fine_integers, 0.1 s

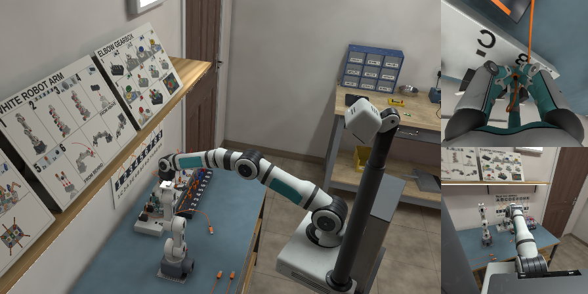R 789 135 62, 5 19 -98, 0 98 19, 7, tips 0 -14 145, 13 -4 146, 6 9 146, -5 7 146, -9 -3 145. Base. Camera -153 1164 1289, 44 -72 -53, -84 -55 5
78941,13481,6216,41,30810,3002,702,0,-1391,14466,1335,-389,14577,637,941,14579,-542,749,14581,-862,-254,14497,0,0,0

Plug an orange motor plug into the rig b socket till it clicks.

78692,13437,5581,77,30951,2991,2485,0,909,12866,-2065,711,11777,-1363,-1959,11680,1558,-2151,11581,2238,746,11697,-5,6,-1
